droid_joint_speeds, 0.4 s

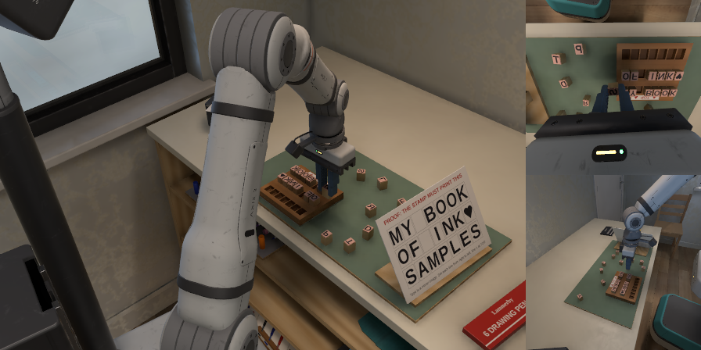R joints -36 27 108 0 45 23, 471 295 81, 0 0 -100, -22 97 0, 18. Torso joints 434. Camera -80 -481 876, 36 70 -62, 86 -51 -8

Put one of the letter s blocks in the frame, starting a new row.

[-0.12, -0.09, 0.15, 0.00, -0.07, -1.75, 1.00, 0.000]
